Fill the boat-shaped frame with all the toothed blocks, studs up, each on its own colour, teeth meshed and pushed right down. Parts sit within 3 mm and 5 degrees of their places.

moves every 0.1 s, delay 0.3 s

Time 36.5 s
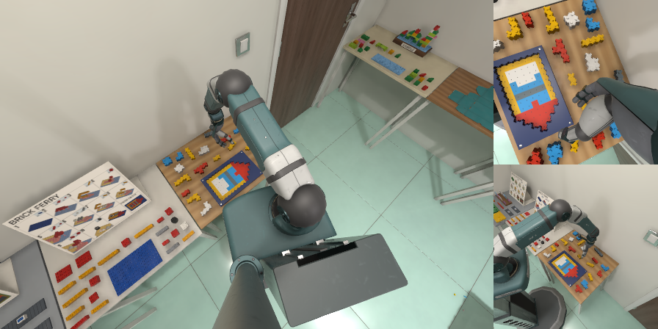C564 R474708384563568462434572521060t515509625i521584626m504585625e491585351

B503501527
B502500518
R501500500 B501500509
R502500501
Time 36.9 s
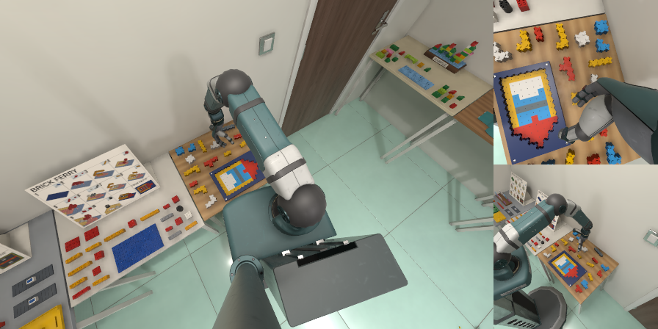C564 R474708384563568462434572521060t515509625i521584626m504585625e491585351

hold
hold
hold
R494504491505504502500
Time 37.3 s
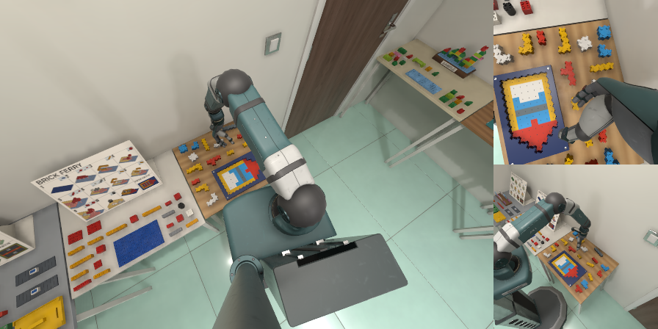C564 R474708384562568462434572521060t515509625i521584626m504585625e491585351

R488509479510508504500t500505500i500497500m500498500
R480514465515513507500t500503500m500497500
R474518455519517511500t500505500i500497500
R471520450519519516500t500499500i500500499m500499500
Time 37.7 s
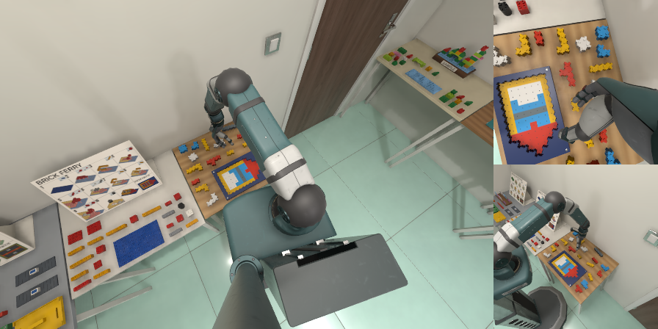C564 R471710380559572463434569530059t515510625i521584626m504584625e490582349

R471521448517519519500t500499500m500499500
R471522448514518522500t500499500
R471522448512516525500i500500501
R471523448508515527500
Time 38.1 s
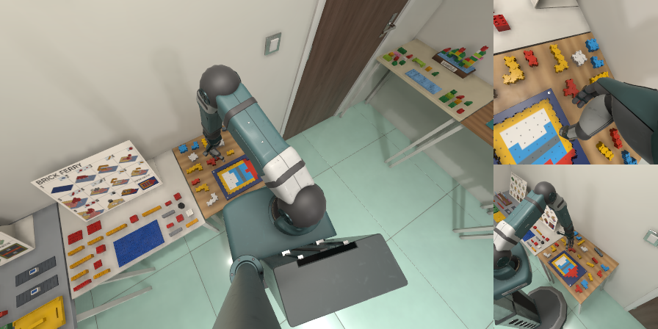C564 R459719361533590472435543562054t515512625i521581625m504582625e481576340

R473523449505513528500
R478519459502510524500i500499500
R485514470500506518500
R492508484500503510500
